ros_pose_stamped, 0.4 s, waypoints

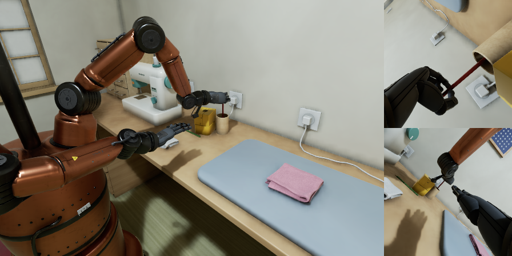R 267 387 107, -11 55 -83, 3 84 55, 25, tips 47 87 62, 22 120 81, 4 129 85, -15 122 81. L 200 752 175, -37 90 -21, -92 -39 -5, 0, tips 15 -29 91, 16 -45 92, 5 -36 58, -8 -35 51. Camera 845 -27 523, -67 59 -44, 68 74 -5
right_pose: {position: {x: 0.2666, y: 0.3868, z: 0.1074}, orientation: {x: 0.003, y: -0.957, z: -0.286, w: 0.055}}
right_gripper: {position: 0.0247}
right_thumb: {thumb_x: 0.0466, thumb_y: 0.0874, thumb_z: 0.0624}
right_index: {index_x: 0.0224, index_y: 0.1203, index_z: 0.0809}
right_middle: {middle_x: 0.0040, middle_y: 0.1290, middle_z: 0.0854}
right_ring: {ring_x: -0.0147, ring_y: 0.1219, ring_z: 0.0814}
left_pose: {position: {x: 0.1997, y: 0.7516, z: 0.1749}, orientation: {x: -0.658, y: 0.416, z: 0.510, w: 0.364}}
left_gripper: {position: 0.0000}
left_thumb: {thumb_x: 0.0145, thumb_y: -0.0287, thumb_z: 0.0906}
left_index: {index_x: 0.0157, index_y: -0.0451, index_z: 0.0915}
left_middle: {middle_x: 0.0052, middle_y: -0.0365, middle_z: 0.0578}
left_ring: {ring_x: -0.0083, ring_y: -0.0348, ring_z: 0.0512}

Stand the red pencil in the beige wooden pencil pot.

right_pose: {position: {x: 0.2666, y: 0.3867, z: 0.1073}, orientation: {x: 0.003, y: -0.957, z: -0.286, w: 0.055}}
right_gripper: {position: 0.0244}
right_thumb: {thumb_x: 0.0476, thumb_y: 0.0873, thumb_z: 0.0627}
right_index: {index_x: 0.0224, index_y: 0.1204, index_z: 0.0808}
right_middle: {middle_x: 0.0041, middle_y: 0.1294, middle_z: 0.0852}
right_ring: {ring_x: -0.0143, ring_y: 0.1214, ring_z: 0.0819}
left_pose: {position: {x: 0.2015, y: 0.7598, z: 0.1413}, orientation: {x: -0.665, y: 0.433, z: 0.503, w: 0.344}}
left_thumb: {thumb_x: 0.0151, thumb_y: -0.0309, thumb_z: 0.0899}
left_index: {index_x: 0.0157, index_y: -0.0431, index_z: 0.0905}
left_middle: {middle_x: 0.0052, middle_y: -0.0365, middle_z: 0.0585}
left_ring: {ring_x: -0.0082, ring_y: -0.0348, ring_z: 0.0513}
